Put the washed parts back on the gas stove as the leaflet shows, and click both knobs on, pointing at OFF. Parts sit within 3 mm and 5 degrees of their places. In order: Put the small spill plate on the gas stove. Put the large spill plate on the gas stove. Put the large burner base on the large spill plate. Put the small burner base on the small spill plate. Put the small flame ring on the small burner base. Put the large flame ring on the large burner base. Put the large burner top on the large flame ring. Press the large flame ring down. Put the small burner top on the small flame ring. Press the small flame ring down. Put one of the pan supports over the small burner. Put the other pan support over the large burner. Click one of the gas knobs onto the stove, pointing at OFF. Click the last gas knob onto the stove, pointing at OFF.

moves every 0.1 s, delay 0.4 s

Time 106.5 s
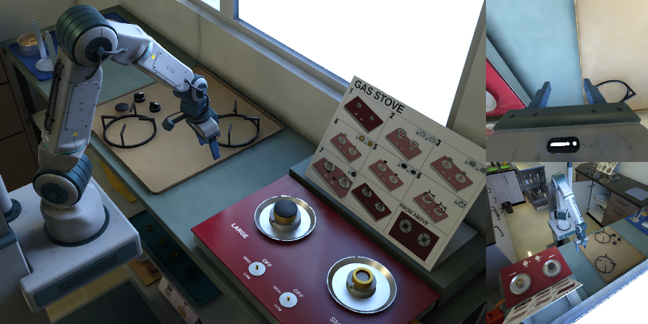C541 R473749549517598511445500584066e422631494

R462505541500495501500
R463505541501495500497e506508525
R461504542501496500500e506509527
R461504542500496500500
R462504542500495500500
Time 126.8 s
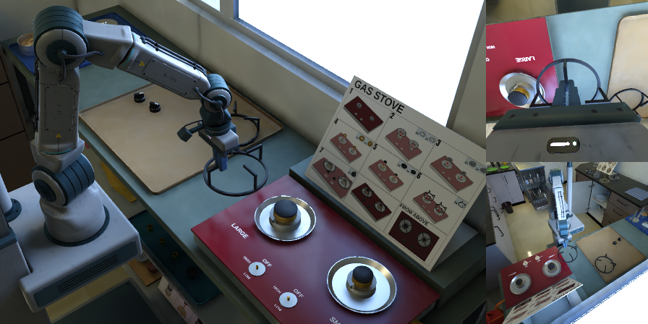C541 R486733510505600504442500581006e412628486

R540491461500512499500
R539491461500512499500e525514479
R539491462500512499500
R539491461500512499500
R539491462500512499500
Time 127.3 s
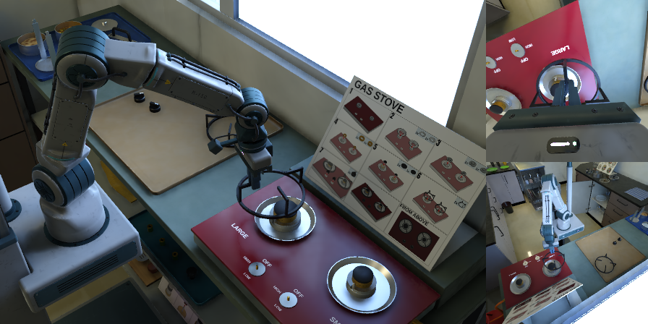C541 R507729489506600502462500592006e424633476

R539491461500512499500
R539491461500512499500
R540492462500512499500
R539494462500512499500
R537502464500511499500e533536487
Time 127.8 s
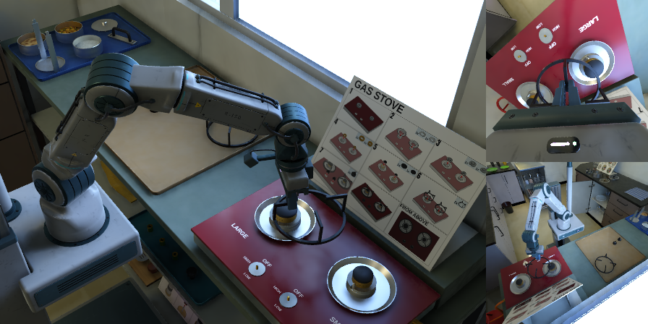C541 R528724468506600501483500599006e438641466

R534512466499510499500
R526526475500507499500
R518534484500505498500
R508532492
R503524497
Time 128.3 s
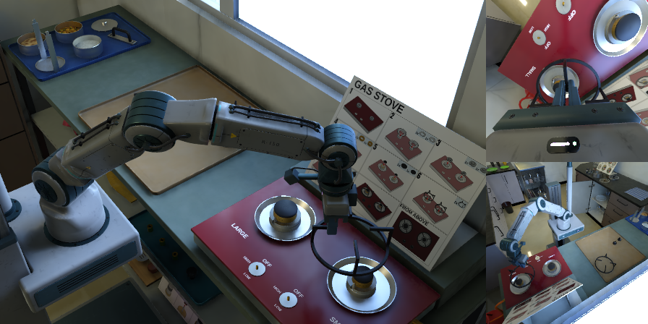C541 R548723448506600500505500600006e456658459

R500512500
R500503500
hold
hold
hold
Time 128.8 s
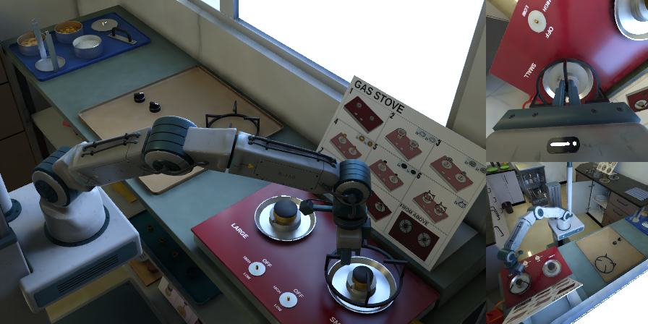C541 R555739441507600500511500599006e465670456

hold
hold
R499497500
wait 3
R500503500
R500508500
R501512500
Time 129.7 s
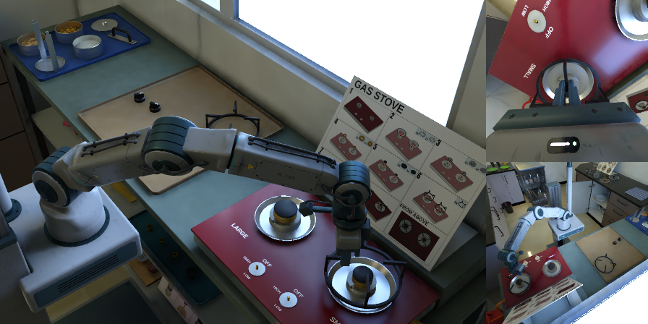C541 R554739441507600500511500599006e464670456

R501513500
R500512500
R499510500
R499508500
R500506500
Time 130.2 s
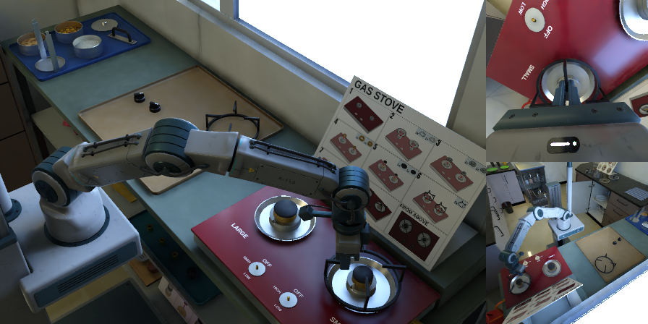C541 R555743441507600500511500599006e465670455

hold
R500500501
hold
hold
R500499500500500500515
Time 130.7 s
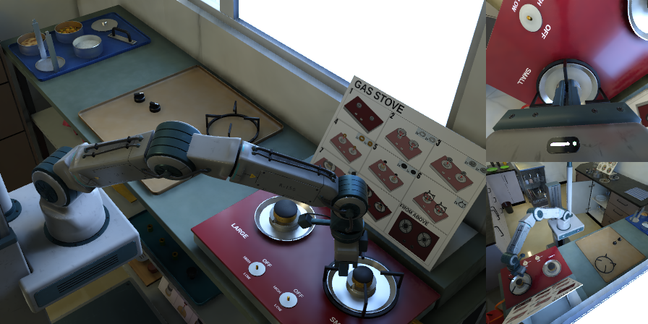C541 R555748441507600500511500599006e466672455

hold
hold
hold
hold
hold
